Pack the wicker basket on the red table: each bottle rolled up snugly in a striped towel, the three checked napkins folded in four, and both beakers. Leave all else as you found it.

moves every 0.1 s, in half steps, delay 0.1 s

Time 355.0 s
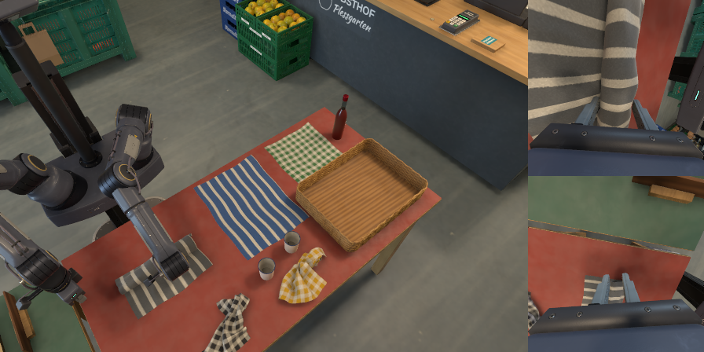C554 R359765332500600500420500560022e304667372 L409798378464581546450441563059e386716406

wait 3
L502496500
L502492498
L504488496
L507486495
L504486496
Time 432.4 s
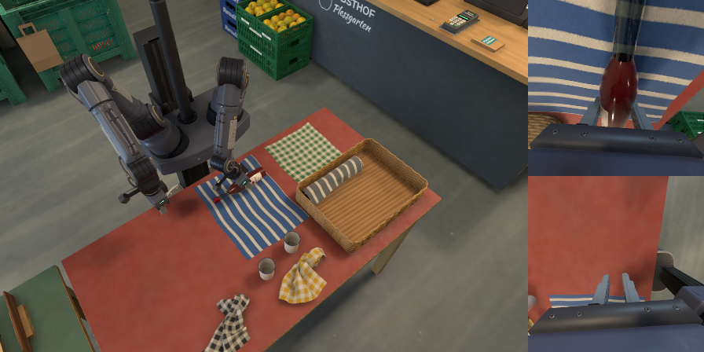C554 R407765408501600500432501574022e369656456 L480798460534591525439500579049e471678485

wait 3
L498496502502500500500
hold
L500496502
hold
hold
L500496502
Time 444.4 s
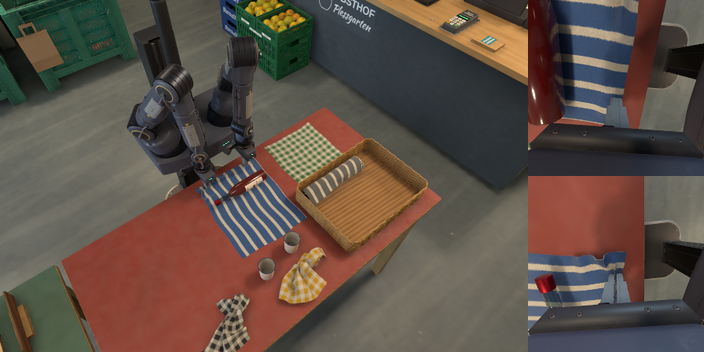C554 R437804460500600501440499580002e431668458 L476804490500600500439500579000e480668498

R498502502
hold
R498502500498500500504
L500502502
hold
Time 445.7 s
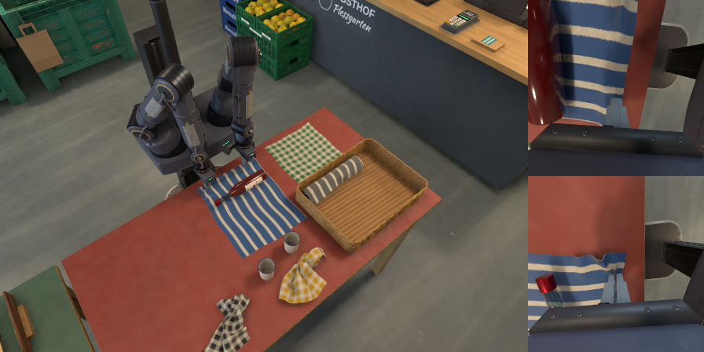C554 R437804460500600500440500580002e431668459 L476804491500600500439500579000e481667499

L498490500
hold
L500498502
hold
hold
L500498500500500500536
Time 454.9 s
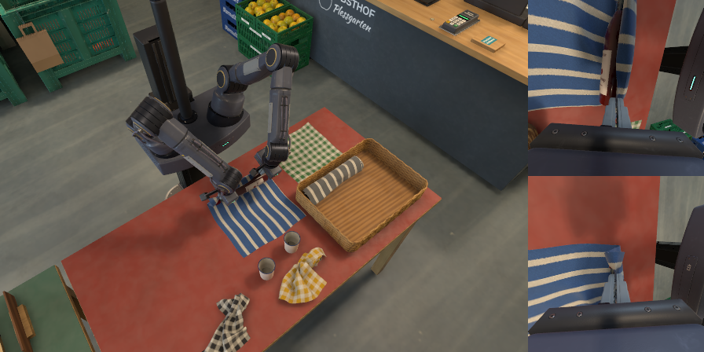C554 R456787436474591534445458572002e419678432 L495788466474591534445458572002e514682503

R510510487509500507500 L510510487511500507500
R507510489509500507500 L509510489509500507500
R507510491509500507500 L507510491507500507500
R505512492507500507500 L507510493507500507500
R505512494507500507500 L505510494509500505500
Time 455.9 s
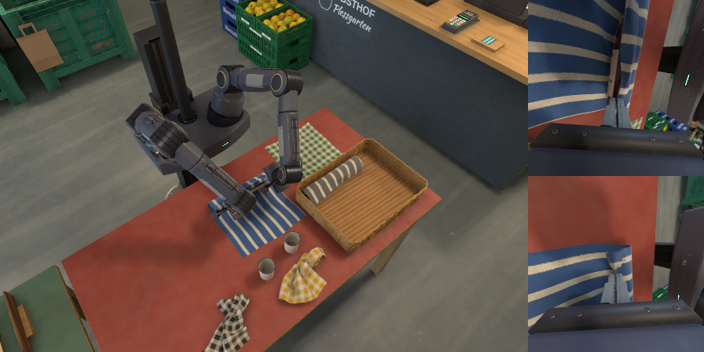C554 R460794430463580547451440564002e429693425 L499794460463580548451440563002e517698493

R500502498 L502502500
R500502500502500500500
L500500502
hold
hold
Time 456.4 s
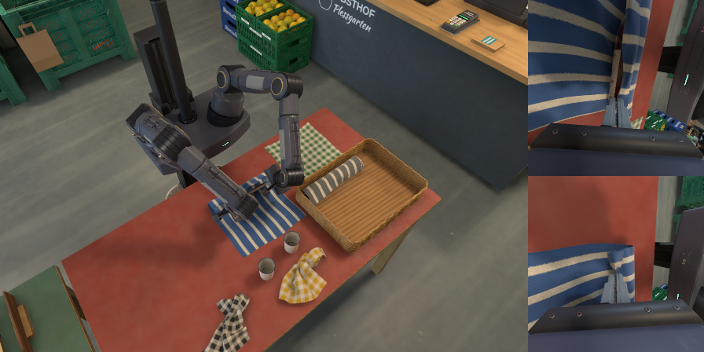C554 R460794430463579549452438562002e429695425 L499794460462579549452439562002e517699492

R498498500 L500500500
hold
R500498498500500502500 L502500498502500502500
R502498496 L504500496
R503500494 L505502494
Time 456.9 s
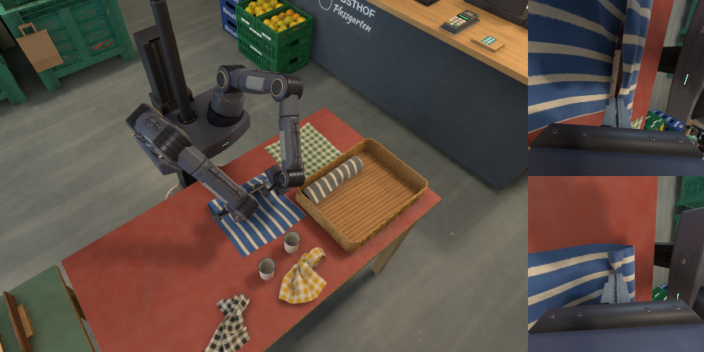C554 R461794429462578549452438562002e430696425 L500795459461578549452437562002e517700491

R503500494502500502500 L505502492502502500500
R503500494 L505502492
R503500494502500502500 L505502492502500502500
R502500496 L505500494502500502500
R502500496 L504500496
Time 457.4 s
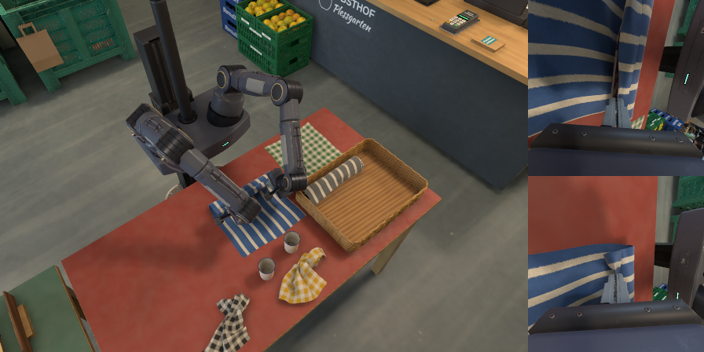C554 R462795427461577550453436561002e431698424 L502795456461577551454436561002e517704490

L502500498
R500498500 L500500500
R500498500
L500498500
hold
hold
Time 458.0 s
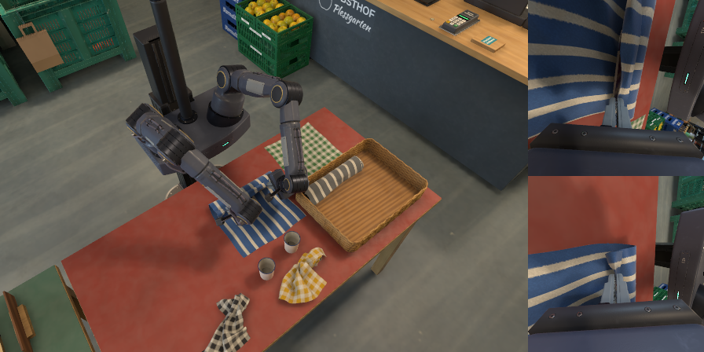C554 R462795427461577550453436561002e431699424 L502795456461577551454436561002e517704489

hold
R498498502502500500518 L500500502502500500518
hold
hold
hold
hold
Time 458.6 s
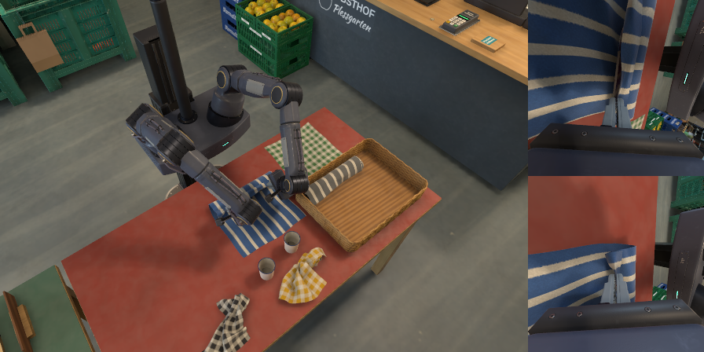C554 R462795427461577551453436561012e431699424 L502796456461576552454435560009e517705489

hold
hold
hold
hold
hold
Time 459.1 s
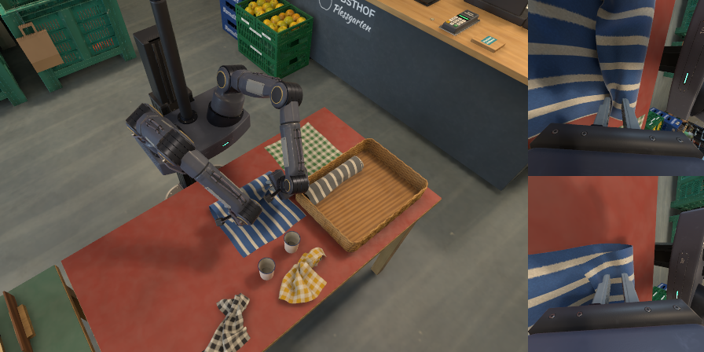C554 R462795427461576551454436561020e431699424 L502796456461576552454435560020e517705489

R502498498498500500500 L500496500498500500500
R505496494496500498500 L502494496496500498500
R507492491494500495500 L507490491492500495500
R508486487493500493500 L507486489491500493500
R504482482489498491500e484482500 L505484489489500491500
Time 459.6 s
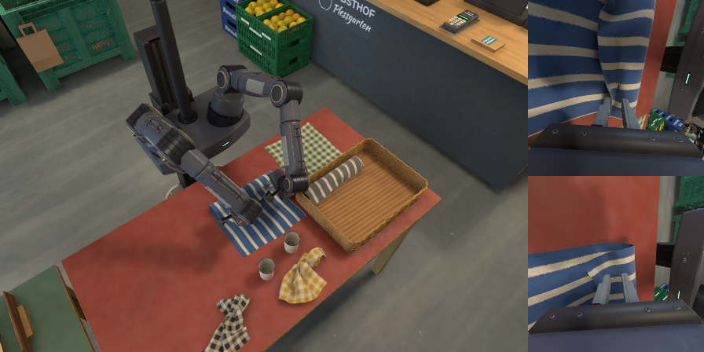C554 R463794425462578549452438562020e431698424 L503794454462578549453438562020e517703489

R494478479487496488500 L504482486485500488500
R480472478485494486500 L497482492483500488500
R466466476484492484500 L491482495481500488500
R454464477482492484500 L484482498481500486500
R444462478482490484500 L480482502480500484500
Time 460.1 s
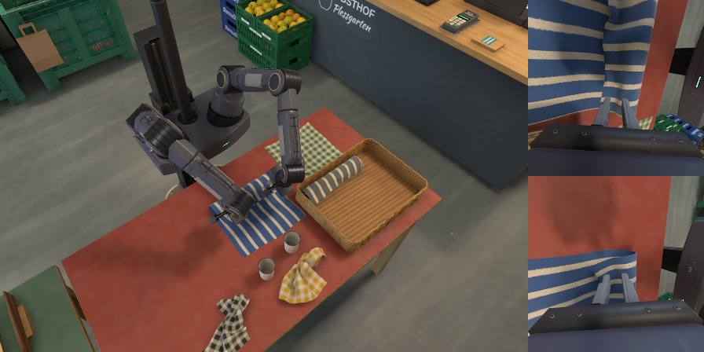C554 R459786419471589536442454567020e419683427 L503790451472589536446454571020e514691495

R442460477482488482500 L479484504479500486500
R442458477482490482500 L480484502479500486500
R442458477482490482500 L478482502480500484500
R442460477482488482500 L480482502480500484500
R442458475482488484500 L480482502479498486500
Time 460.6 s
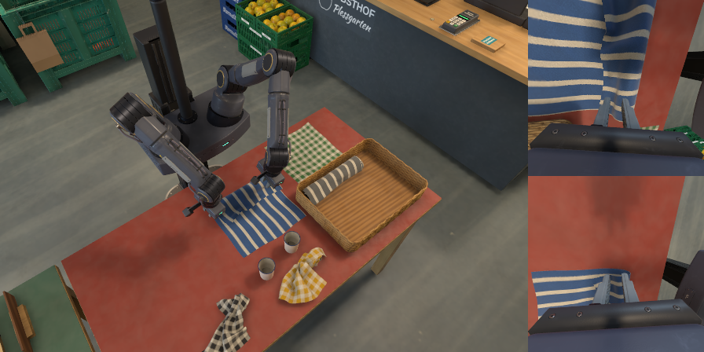C554 R443776412485597517429477566020e398667435 L497785451486597518441477578020e508678503

R444458478482490484500 L480482502479500486500
R452464482484492484500 L484484502483500486500
R459470485487492488500 L488486501485500488500
R473478489491494493500 L490490501489500493500
R483486494494496495500 L494492501492500495500
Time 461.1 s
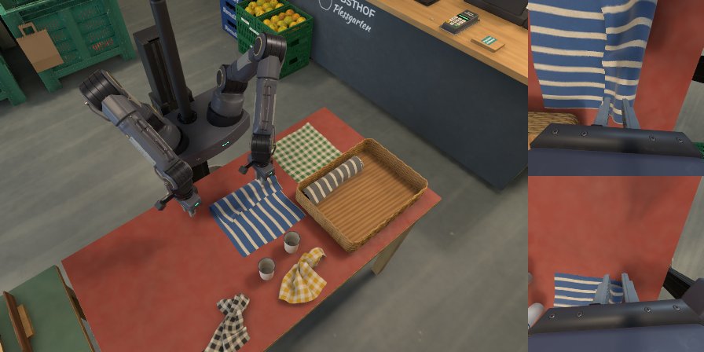C554 R430766406498600502421498561020e382660445 L493781451499600501439498579020e501669508

R492492499 L498496502
R498496502498500498500
hold
hold
L494502503496500498540
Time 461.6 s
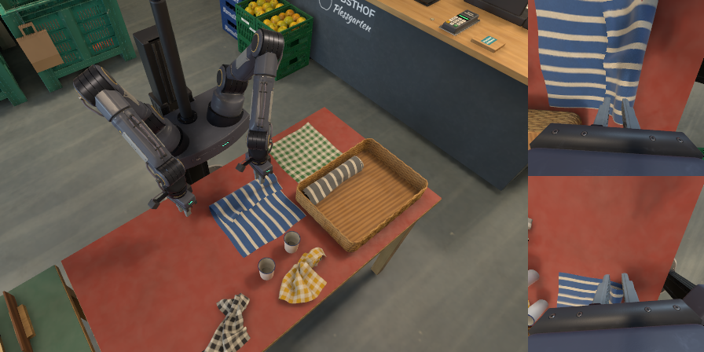C554 R428765405500600499420501561020e380659447 L492781451500600499439501579020e501669508

L487506507491500493540
L481508508483500486540
L475512511478500483540
L471512511478500481540
L471514511478500481540
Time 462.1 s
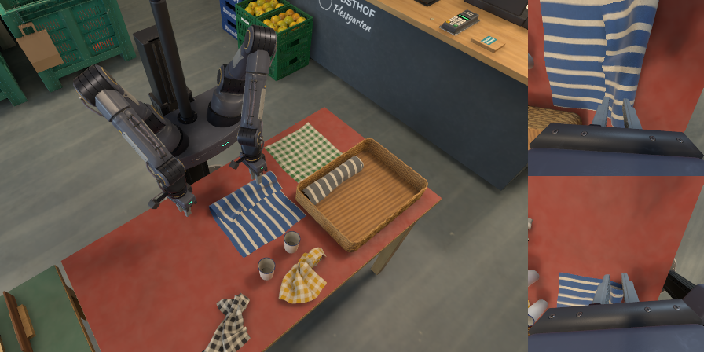C554 R428765405500600499421501561020e380659447 L488784453511598486440518578038e489664508

L475518509480500484532
L483520508481500488500
L492528503487500490500
L498534500491500493500
L504536498492500495500
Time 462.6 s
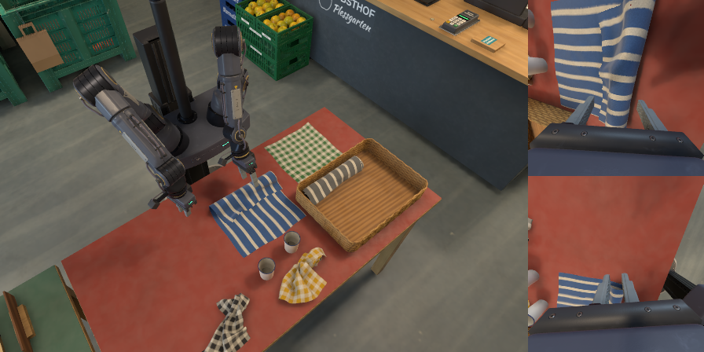C554 R428765405500600499421501561020e380659446 L483790454523593471444537574078e459665500

R500498502 L504534496492500495500
L505528494494500495500
L507522493
L507516495
L504512498
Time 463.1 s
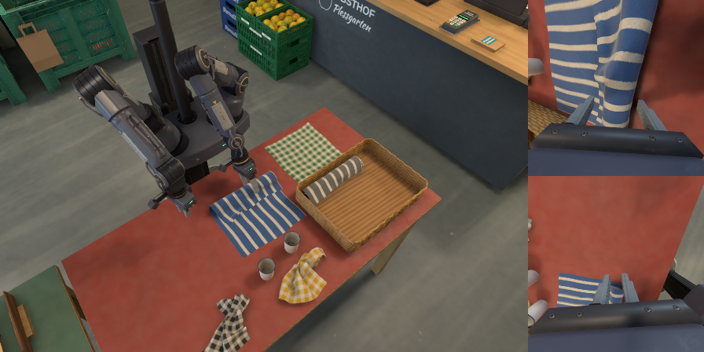C554 R428765405500600499421501561020e380659446 L484798452526591467445542572078e439676492

hold
L500500502
hold
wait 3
L502498504
hold
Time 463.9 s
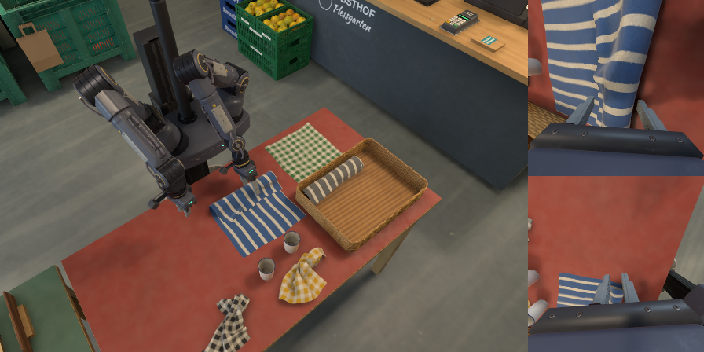C554 R428765405500600499421501561020e380659446 L484800452526591467445542572078e438677491

hold
hold
L500500502498500500460
L500500502498500500460
L500500504500500500460
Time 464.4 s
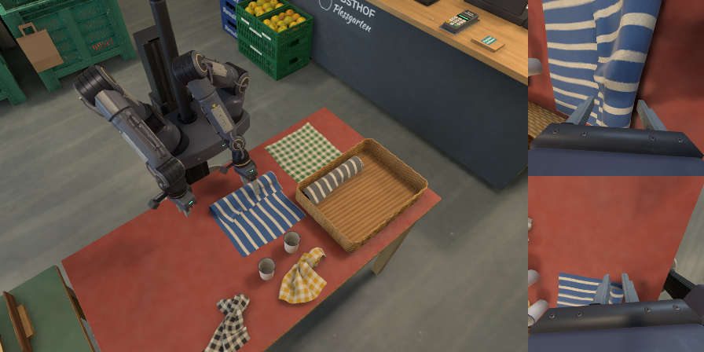C554 R428765405500600499421501561020e380659446 L484800452526591466445542572078e437678491

hold
hold
L502498502500500500460
L502498500500500500460
L500498502500500500490
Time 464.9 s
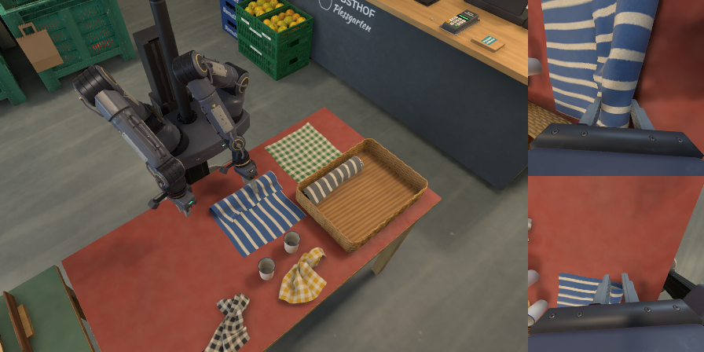C554 R428765405500600499421501561020e380659446 L485800452526591467445542572051e437678491

L500498502498500500490
L500498502498500500490
hold
hold
L497500506504498502500
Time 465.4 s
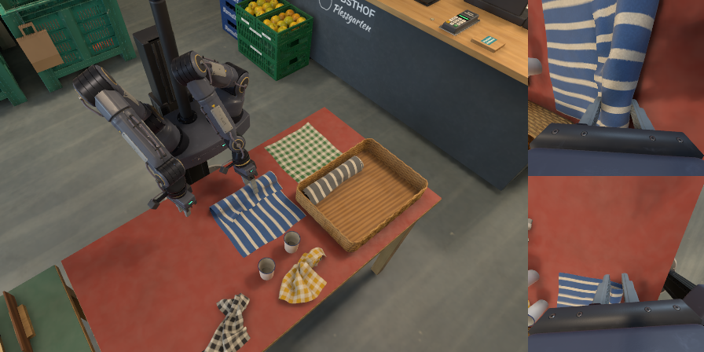C554 R428765405500600499421501561020e380659446 L485800452526591466445542572051e436678491

L495496509509498507500
L495496511513500512500
L499494506513500512500
L500490504515500512500
L500490502519500514500
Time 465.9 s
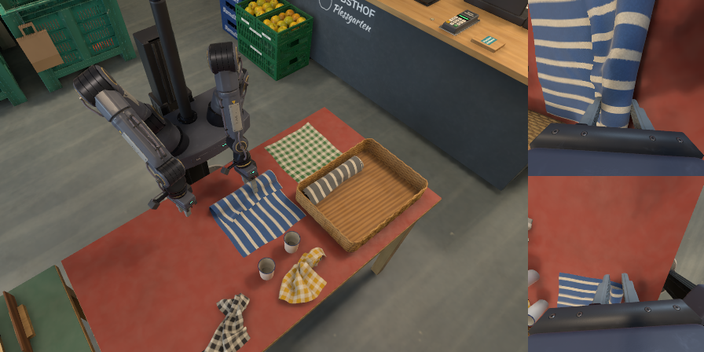C554 R429765405500600499421501561020e380659447 L484799454518596478441528576051e475670495

L502492498520500518500
L502496496520500518500
L505496494522500519500
L505496494524502519500
L505492494522502519500
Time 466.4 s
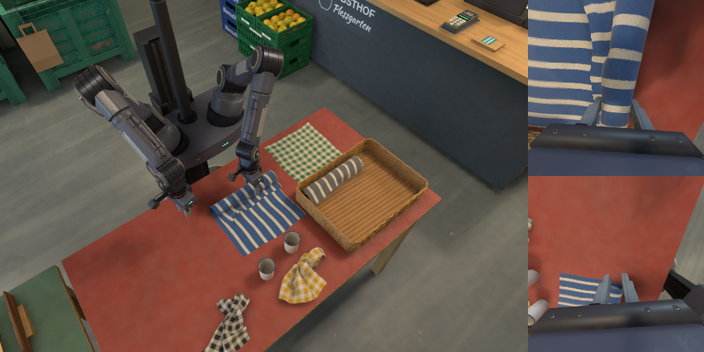C554 R428765405500600499421501561020e380659447 L485798452502600498439503579051e500677498

L503492494522500519500
L502494496522500519500
L504496496522500519500
L504496496522500519500
L502496496524500519500
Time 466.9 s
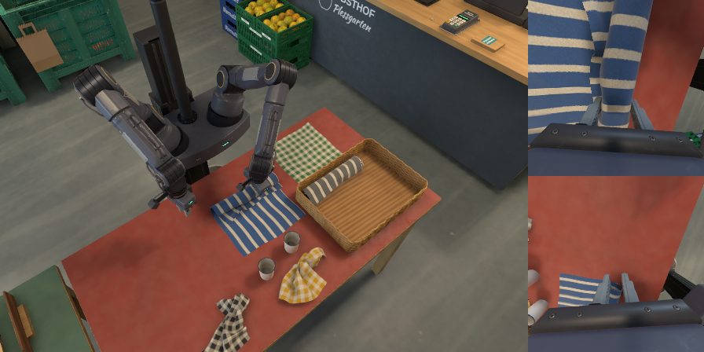C554 R429765405500600499421501561020e380659447 L486798451482596523442471576051e513691494

L502496496524500517500
L504496496522500517500
L504498496522500519500
L504500496520500516500
L502502496515500510500
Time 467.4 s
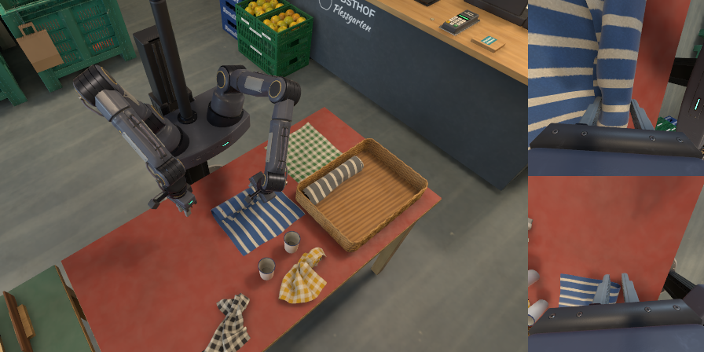C554 R429765405500600499421501561020e380659447 L487798449467585542449447568051e515702489

L502502498508500505500
L502502500502500502500
hold
hold
L500496500500500500500
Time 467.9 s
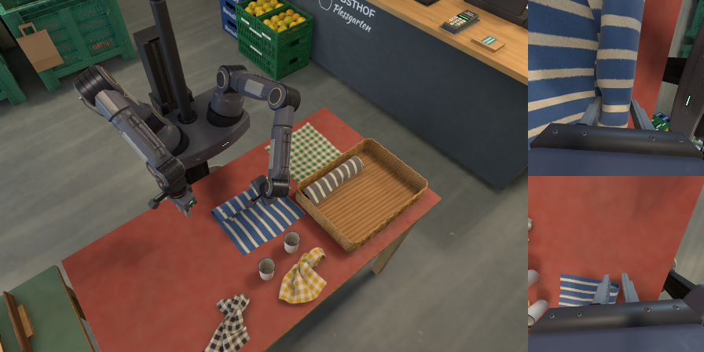C554 R428765405500600499421501561020e380659447 L487798449464581547451441564051e515707486

hold
L500496502
hold
L500496502
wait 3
L500498502500500500510
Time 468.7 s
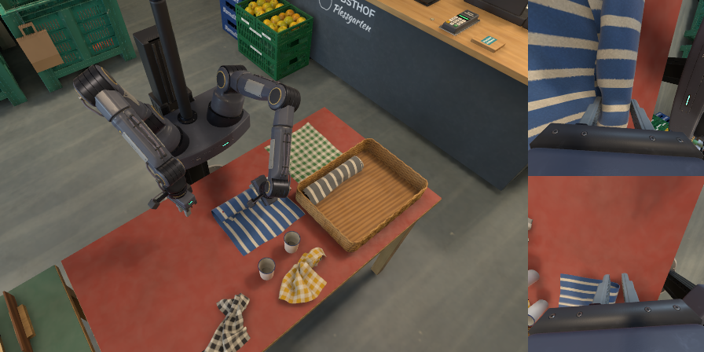C554 R428765405500600499421501561020e380659447 L487798448464581547451441564051e515707486

L500498502500500500507
hold
hold
L500500502
hold
hold
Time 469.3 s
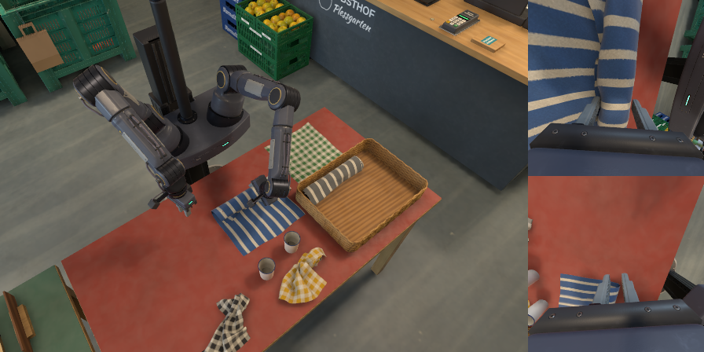C554 R428765405500600499421501561020e380659447 L487798448464581547451441564058e515707486

hold
hold
L500500502
L502502500
L504496498498500498500
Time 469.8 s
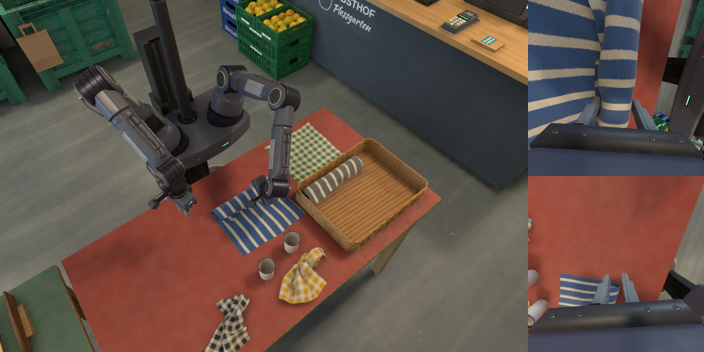C554 R428765405500600499421501561020e380659447 L488798448464581547451441564058e515707486

L507488495
L505486494
L502490496
L502494498
hold
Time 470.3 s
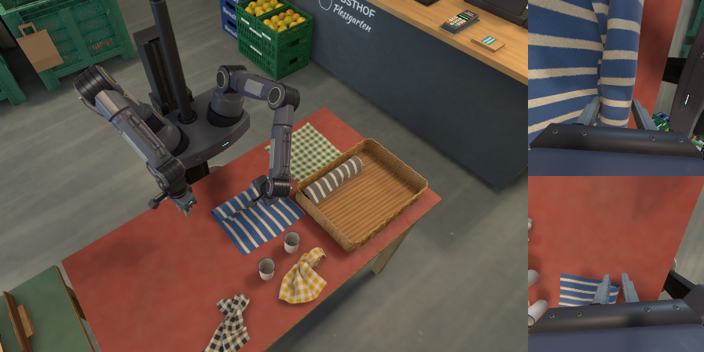C554 R428765405500600499421501561020e380659447 L489796447465581546451442565058e515707486

hold
L498498504494500497522
L497498506487500490500
L495498508480500484500
L493498509474500481500
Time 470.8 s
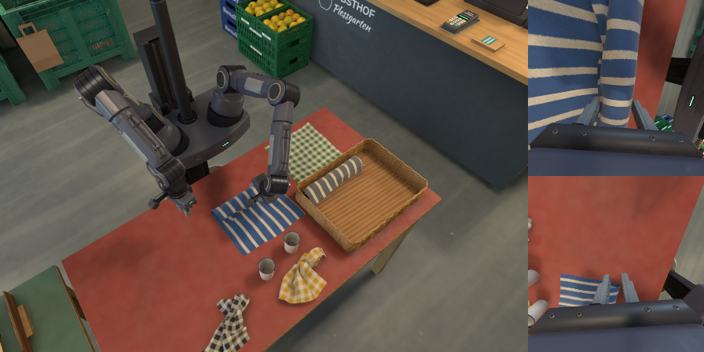C554 R429765405500600499421501561020e380659447 L488796447470587539447451569058e514700489

L495498509472500479500
L497498508470500479500
L495498508472500479500
L495496508472500479500
L495496508470500477500
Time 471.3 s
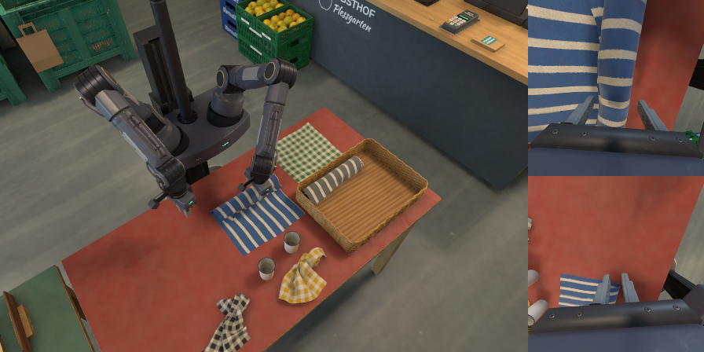C554 R428765405500600499421501561020e380659447 L487796449489598514440482578080e510685497

L495496508470500477500
L495498506472500479500
L498500504472500479500
L500500504472500479500
L498500504470500479500
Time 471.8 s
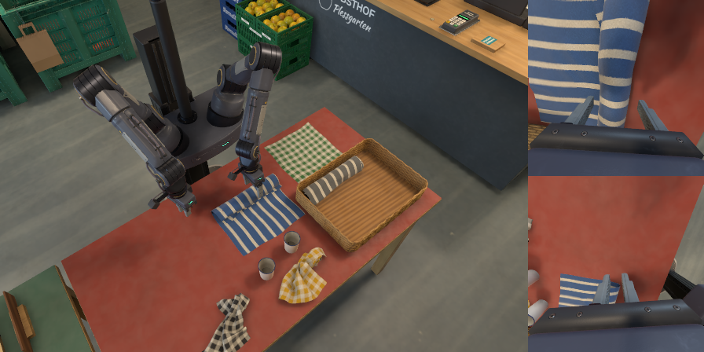C554 R429765405500600499421501561020e380659447 L486796450511599487440517578080e494672499

L498502504474500481500
L498502502478500483500e356486478
L497512508485498488500e338508472
L499516506491498493500e336532472
L507510493492500495500e376538478
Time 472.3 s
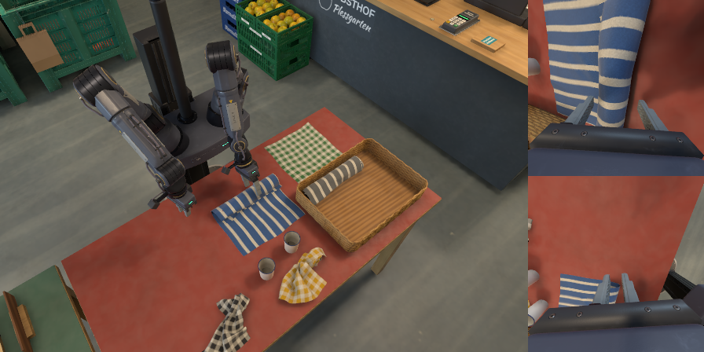C554 R428765405500600499421501561020e380659447 L485799452523593471443537573080e454672492

L508504487
L506504497
L504502500
hold
hold
L500500502498500498460
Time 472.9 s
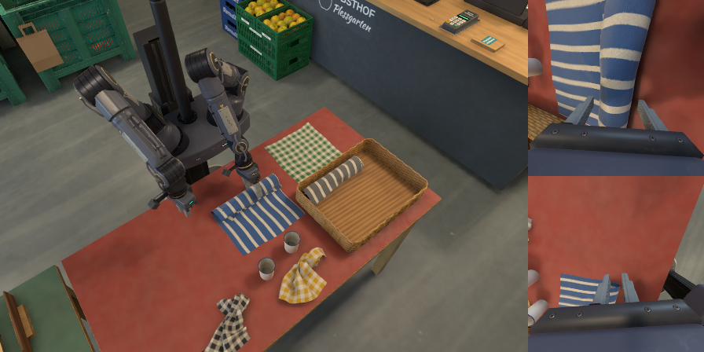C554 R428765405500600499421501561020e380659446 L487799449524592468444540573080e447675490

L502500498498500498460
L505500494500500498460
hold
L502500500500500500460
L500498502498500500460
